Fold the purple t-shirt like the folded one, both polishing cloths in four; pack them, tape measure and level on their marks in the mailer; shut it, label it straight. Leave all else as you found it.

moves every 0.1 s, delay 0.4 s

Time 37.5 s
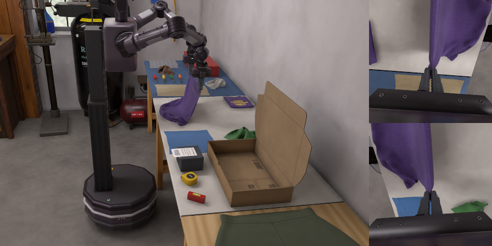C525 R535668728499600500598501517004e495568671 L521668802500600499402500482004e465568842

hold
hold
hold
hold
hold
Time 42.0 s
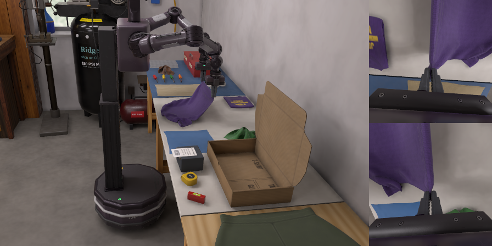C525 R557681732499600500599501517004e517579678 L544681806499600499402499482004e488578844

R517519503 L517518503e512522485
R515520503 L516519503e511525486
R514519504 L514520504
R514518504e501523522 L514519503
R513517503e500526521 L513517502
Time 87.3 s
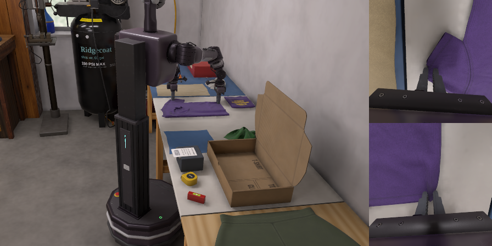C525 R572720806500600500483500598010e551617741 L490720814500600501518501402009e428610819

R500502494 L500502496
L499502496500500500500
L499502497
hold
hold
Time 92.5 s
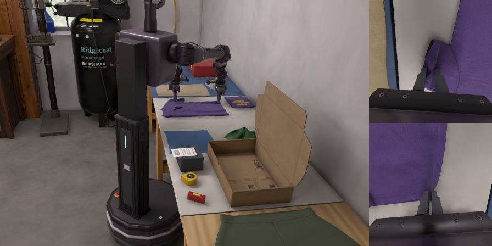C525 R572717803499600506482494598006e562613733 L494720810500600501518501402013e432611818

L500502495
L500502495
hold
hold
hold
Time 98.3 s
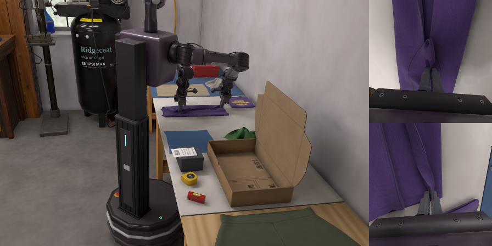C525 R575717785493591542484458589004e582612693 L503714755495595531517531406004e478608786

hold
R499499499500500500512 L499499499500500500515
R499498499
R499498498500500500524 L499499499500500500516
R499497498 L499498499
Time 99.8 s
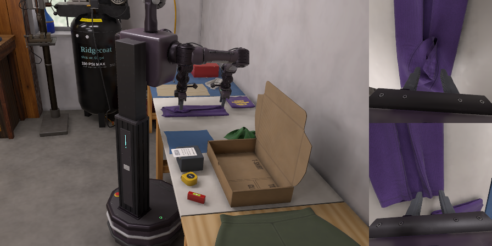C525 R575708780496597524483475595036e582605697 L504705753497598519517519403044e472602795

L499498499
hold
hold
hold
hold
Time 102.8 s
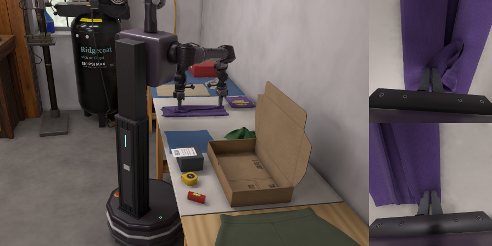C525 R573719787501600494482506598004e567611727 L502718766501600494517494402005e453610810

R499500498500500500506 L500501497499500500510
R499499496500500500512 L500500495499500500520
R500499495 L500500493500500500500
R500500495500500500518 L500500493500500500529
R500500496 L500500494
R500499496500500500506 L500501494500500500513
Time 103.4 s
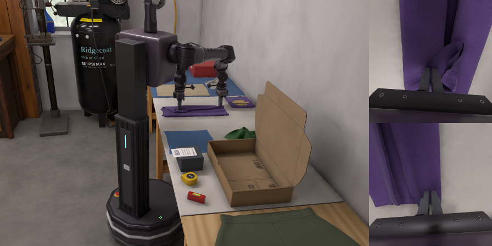C525 R573719787501600494482506598004e567611727 L502718765501600494517494402005e453611810

R500500496 L500500494
R500500496500500500506 L500500495500500500510
R500500495 L500500494
R500500496500500500506 L500500494500500500510
R499499496 L501500493e505499497
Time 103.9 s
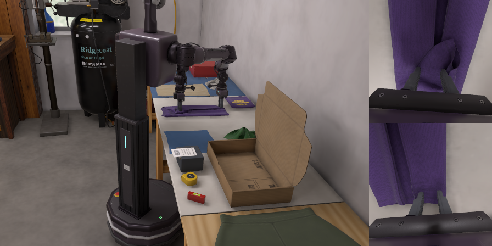C525 R574719785501600495482505598028e569611725 L503718762501600494517494402044e455611808

R499499496499500500506 L501500493500500500510
R500500496 L500500493
R500500496500500500506 L500501494499500500511
R500499495 L500500493
R500499496 L500499494
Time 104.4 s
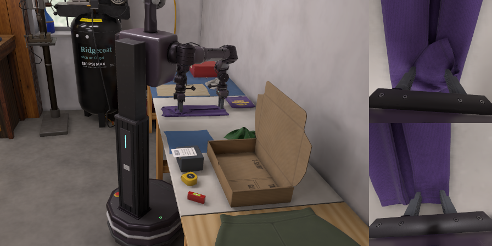C525 R574719783501600494482506598046e570610723 L504718759501600495517495402074e458611807

R499496497 L500497495500500499497
R499491498 L499493498
R499486499 L499486499499500500496
R498482499 L499482499499500500490
R498479499 L499480500500500500504
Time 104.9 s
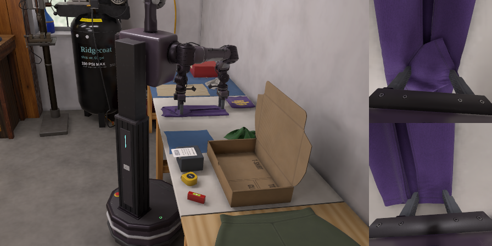C525 R575718782501600495482505598052e571610722 L504717756501600495517495402085e459612806

R499480500 L498481499
R499484500 L499485500
R499489499 L499490500
R499494499 L499494500
hold
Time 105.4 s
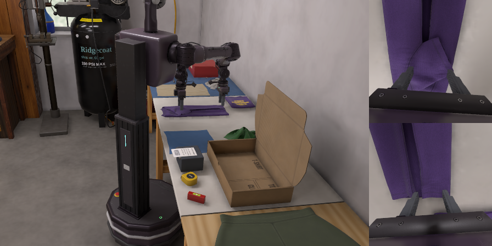C525 R575709781501600495482505598052e573605719 L504708756501600494517494402081e457607807

hold
hold
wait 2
L499500499
R499499499 Le502497499
hold
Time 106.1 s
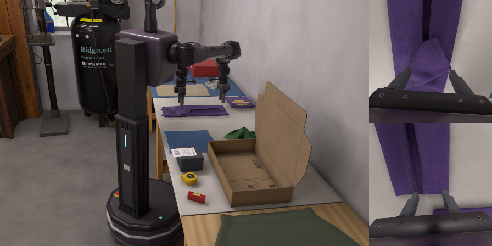C525 R575706781501600494482506598052e573603719 L504705756501600494517494402085e457605808

hold
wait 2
B500503494
B500508484
B499514473
B499519463
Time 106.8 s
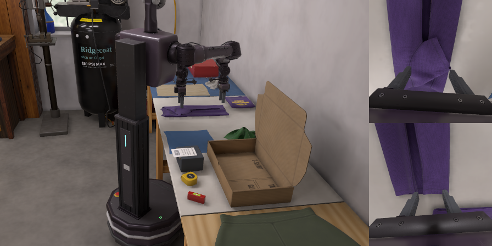C525 R575706781501600494482506598052e573603719 L504705756501600494517494402085e457605807

B499524453
B500529444
B500532437
B500535432
B500537427
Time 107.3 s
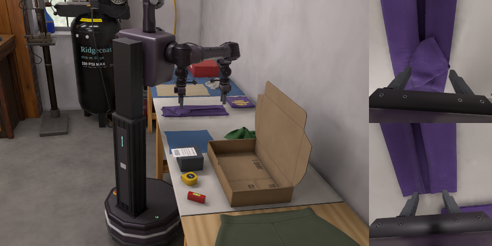C525 R576706773500600494492506599052e568603709 L504706755500600494508494400085e463605811

B500538424
B500538423
B500538424
B500537427
B500535431
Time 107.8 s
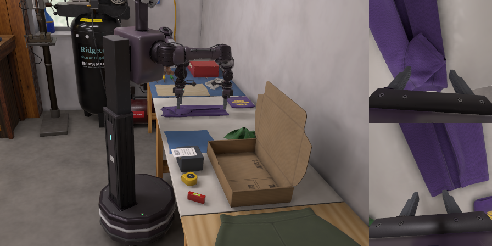C525 R576706750499600495518506598052e551604690 L502706751499600494482494402085e477605816

B500532437
B500528444
B500524452
B499519461
B499514471
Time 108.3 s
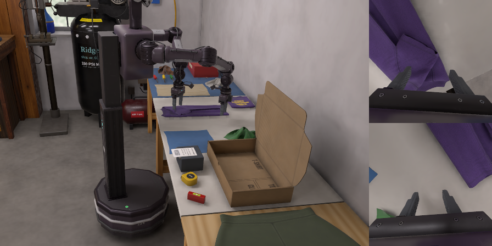C525 R570706726497600495544506589052e530604676 L498706748497600495455494411085e493605817

B499509482
hold
hold
hold
hold
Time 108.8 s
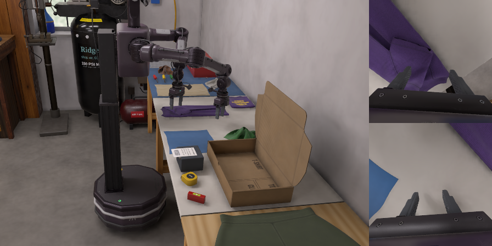C525 R564706714497600496558506582052e518604671 L496706747496600495442494419085e501605816

hold
L498499501
hold
hold
R492498501 L497500504500506499493
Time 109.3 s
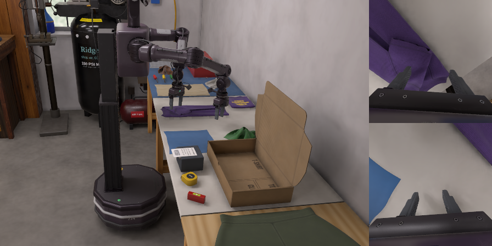C525 R564706714496600496558506581052e518604671 L497706746496600495442494419085e501605816

R483498502500500500497 L495500507500512499486
R475497504 L493499512501514499500
R470497505500501500500 L490499517501514499479
R467498507500506500500 L488500521501514499500
R465499508500512499500 L486501524500514499491
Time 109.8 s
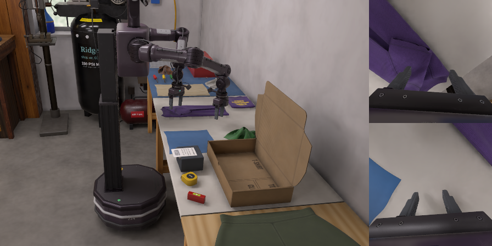C525 R562706714496600496558506581052e517603669 L496706748497600495436494423085e500604817

R462499510500514499497 L486501526500514499500e493491519
R459500512501514499495 L485500526501514499494
R457500514501514499500e499504497 L485500525501515499500
R454500514501514500500 L485500524501514499493
R453499516500515500500 L486501522501514499500
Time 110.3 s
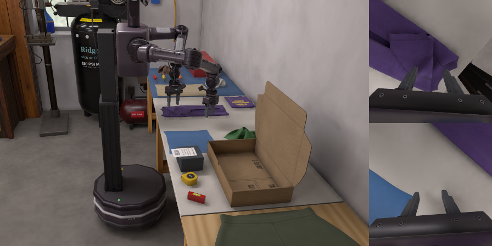C525 R545705718497600496568505574046e515604662 L491706758497600497418496443056e498600825

R454499516500515500496 L488501518501514499493
R455500515501514499500 L491501513501514499500
R456501514501514499500e504505515 L493501508501513499500
R459500513501514499500e506497520 L495502503500508499500
R462500512501514499496e507493522 L496504500
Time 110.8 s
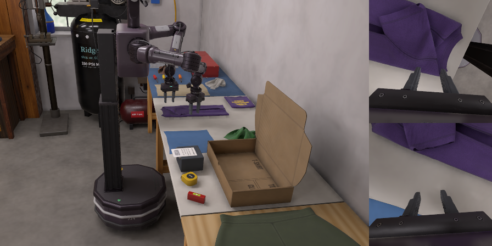C525 R521706727498600498585503552040e515608662 L484706771499600499405499468037e495597834

R466500510500515500500e505500522 L496505499
R471500508500514500500e503507517 L497505499
R475505505501508500500e501510513 L498506498
R478509503 L498506498
R482511502500501500500 L498504498
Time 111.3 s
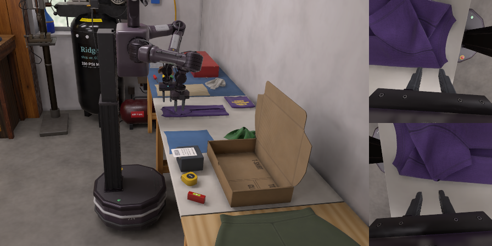C525 R499706736500600500596500528036e518608673 L481708774500600499401500483036e494598834

R487510502 L498502498
R493506501
L499500500
hold
hold
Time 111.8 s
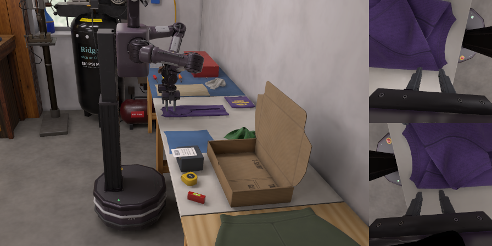C525 R487710739500600500598500517036e519614679 L480711774500600500402500483036e495600833

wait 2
L499499499
R500499499 L500499498
hold
R499500499
hold
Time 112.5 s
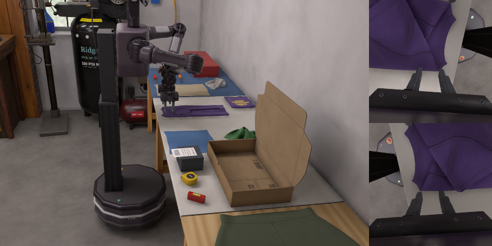C525 R486711739500600500598500517036e519614679 L480711774500600499402500482036e495600833

hold
R499503501501500500500 L499503500499500500500
R500506503503500501500 L500506500497500499500
R501510504504500501500 L502510500496500499500
R501513504504500501503 L502513501496500499503
R500513504504500501500 L501513500497500499500e493516513
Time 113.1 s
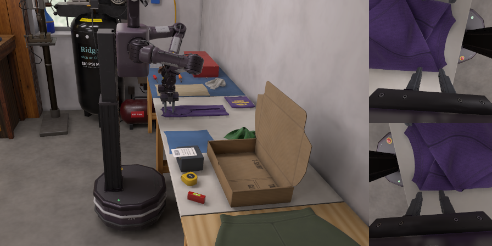C525 R487711739500600500598500517036e519615679 L480711773500600499402500483036e495601833

R500511504503500500500 L500511500497500499500e491517514
R500507502502500500500 L500508500e493513511
R499505500501500500503 L500505500499500500497e494511507
R499502499500500500497
R499501500500500500492 L499501500500500500492
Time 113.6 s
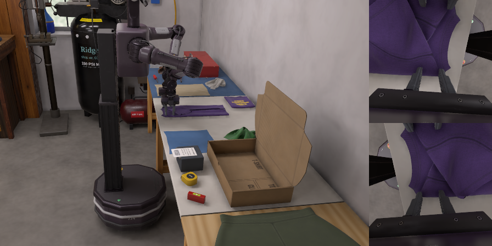C525 R487718741498600507598500517036e517619675 L482717773501600493402500483039e492607840

R500501500 L500501500
R501500500500500500490 L501501501500500500492
R502501500500500500492 L502501501
R503501500500500500490 L502501501500500500494
R503500500 L502501501
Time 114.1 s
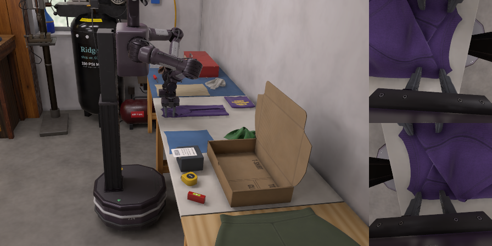C525 R488719741499600508598500517039e517619674 L482719773502600491402500483031e490610841

R503500500500500500493 L502501500500500500492
R503501500 L503501500
R503501500500500499495 L502501501500500500495
R503500500 L502501501
R502500500499500500495 L502501501
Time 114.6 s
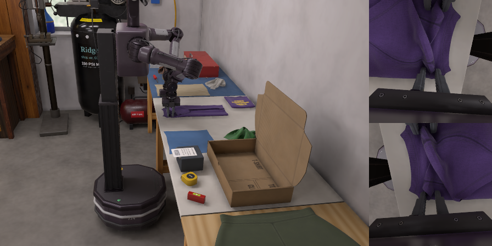C525 R489719741498600509598500518014e517619673 L483719774502600491401500483014e490610842

R503500500 L503501501
R503500501 L503501501
hold
hold
hold
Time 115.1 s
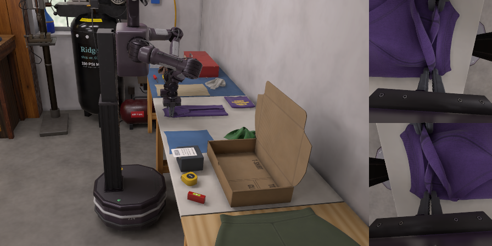C525 R490719742498600508598500518003e517619674 L485719774502600491401500483007e490609842

R501496499498500499500 L501496500503500501500
R502491499496500499500 L503491501505500501500
R504486500494500499500 L504486501506500501495
R505482501495500498500 L504482501506500501500
R507480501 L507480501
